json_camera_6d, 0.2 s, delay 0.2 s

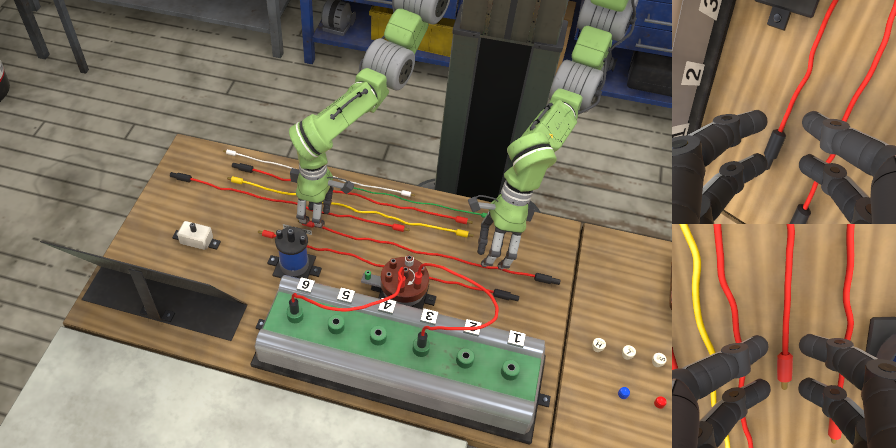R -45 -24 1761, 2 61 79, -30 76 -57, 21, tips 18 -18 146, 18 19 147, -18 19 146, -18 -19 146. L 331 68 1618, -19 81 56, -4 -57 82, 24, tips 19 20 146, 18 -20 147, -18 -20 147, -18 20 147. Base. Camera 2252, -2 -61 -79
{"right": {"position": [-0.045, -0.024, 1.761], "rotation": [0.953, 0.226, -0.201, -0.302, 0.761, -0.574], "gripper": 0.021, "thumb": [0.018, -0.018, 0.146], "index": [0.018, 0.019, 0.147], "middle": [-0.018, 0.019, 0.146], "ring": [-0.018, -0.019, 0.146]}, "left": {"position": [0.331, 0.068, 1.618], "rotation": [-0.981, -0.136, -0.141, -0.038, -0.575, 0.818], "gripper": 0.024, "thumb": [0.019, 0.020, 0.146], "index": [0.018, -0.020, 0.147], "middle": [-0.018, -0.020, 0.147], "ring": [-0.018, 0.020, 0.147]}, "base": [0.000, 0.000, 0.000]}

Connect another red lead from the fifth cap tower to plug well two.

{"right": {"position": [-0.045, -0.024, 1.761], "rotation": [0.953, 0.226, -0.202, -0.302, 0.761, -0.574], "gripper": 0.021, "thumb": [0.018, -0.018, 0.146], "index": [0.018, 0.019, 0.147], "middle": [-0.018, 0.019, 0.147], "ring": [-0.018, -0.019, 0.146]}, "left": {"position": [0.357, 0.064, 1.612], "rotation": [-0.987, 0.021, 0.157, 0.111, -0.619, 0.777], "gripper": 0.024, "thumb": [0.019, 0.020, 0.147], "index": [0.018, -0.020, 0.147], "middle": [-0.018, -0.020, 0.147], "ring": [-0.018, 0.020, 0.147]}, "base": [0.000, 0.000, 0.000]}
